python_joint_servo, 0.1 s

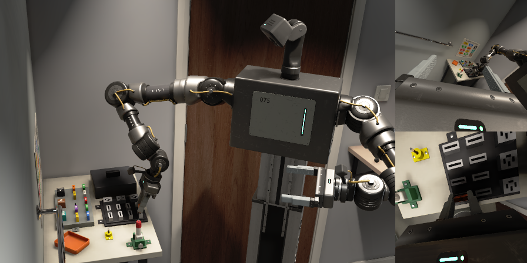R joints 17 83 -73 133 -44 -60 -6, 225 -490 54, 21 -28 -94, -81 -58 -1, 30. L joints 51 39 -30 108 -53 24 -98, 523 97 452, 6 -100 -7, -97 -7 23, 110. Torso joints 914. Base. Camera 1714 219 1108, -87 -28 -40, -33 94 5
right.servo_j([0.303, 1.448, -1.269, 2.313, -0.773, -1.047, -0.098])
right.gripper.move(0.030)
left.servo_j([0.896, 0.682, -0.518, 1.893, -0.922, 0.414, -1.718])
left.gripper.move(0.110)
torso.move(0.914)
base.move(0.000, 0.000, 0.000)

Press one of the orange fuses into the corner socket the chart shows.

right.servo_j([0.276, 1.433, -1.276, 2.261, -0.677, -1.026, -0.188])
right.gripper.move(0.000)
left.servo_j([0.904, 0.673, -0.525, 1.886, -0.925, 0.407, -1.718])
torso.move(0.913)
